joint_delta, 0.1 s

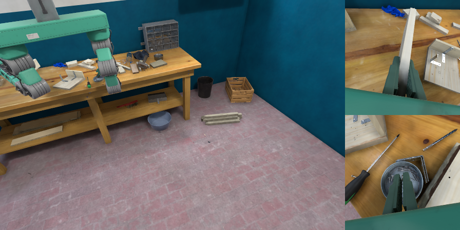R joints 12 -43 42 105 62 -90 155, 425 -187 833, 54 46 -71, 64 -76 0, 5. L joints 26 -16 81 44 79 -99 150, 591 324 990, 64 -52 -57, -64 -77 -1, 14. Torso joints 246. Base. Camera -1303 -25 1604, 68 -37 -64, -52 -86 -5

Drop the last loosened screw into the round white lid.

R500505486486495524476498 L500500500500501500500486 B500500500
